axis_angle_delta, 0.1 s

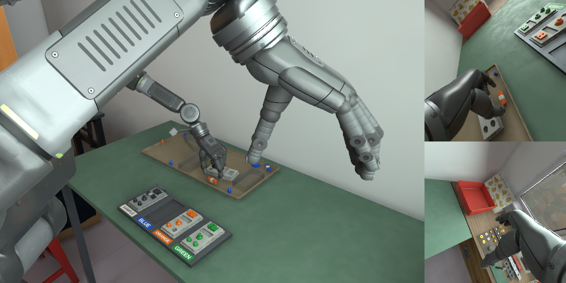R 580 -179 472, 0 0 -100, 100 0 0, 96, tips 15 -12 123, 21 106 124, 4 106 125, -13 107 122, -28 104 102. L 367 457 38, 2 -1 -100, -83 56 -2, 34, tips 15 -13 125, 15 -81 126, 6 -43 74, -10 -40 66, -21 -39 59. Base. Camera 529 -522 661, -14 88 -45, 99 14 -3

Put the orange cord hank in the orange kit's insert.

right position: 0.0 0.0 0.0
left position: 0.1 0.0 -1.3; thumb: 0.0 0.0 0.0; index: 0.0 0.0 0.0; middle: 0.0 0.0 0.0; ring: 0.0 0.0 0.0; little: 0.0 0.0 0.0
base: 0.0 0.0 0.0
